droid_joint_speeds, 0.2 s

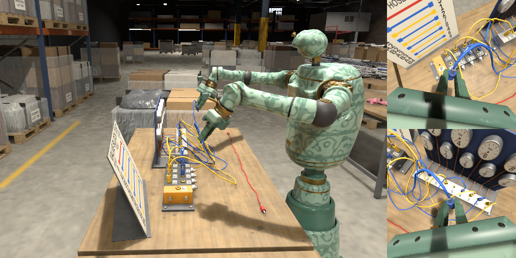R joints 91 48 -77 99 95 -84 35, 597 -218 247, 51 18 -84, 61 -77 20, 15. L joints 91 60 -76 89 104 -78 11, 610 353 251, 52 -19 -83, -59 -79 -19, 15. Torso joints 360. Base. Camera 688 1447 610, -4 -96 -28, -100 4 1

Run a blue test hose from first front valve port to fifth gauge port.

[-0.17, -0.30, 0.18, -0.54, -0.50, 0.64, 0.01, 1.00, -0.06, -0.26, -0.01, -0.55, -0.21, 0.80, -0.12, 1.00, -0.005, 0.000, 0.000, 0.00]
